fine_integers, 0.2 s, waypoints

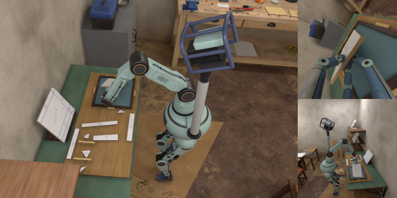R 466 -152 146, -1 -88 -47, 0 47 -88, 2, tips 0 -14 146, 5 5 146, -4 5 146. Base. Camera 246 1050 1443, -2 -65 -76, -100 -4 6
46625,-15206,14586,-11,-26880,16067,236,0,-1384,14583,513,489,14551,-429,502,14561,0,0,0

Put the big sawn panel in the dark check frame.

46661,-13511,11594,52,-26914,16224,3508,0,1403,12738,-2642,-1526,11391,2822,-1571,11311,-8,3,0
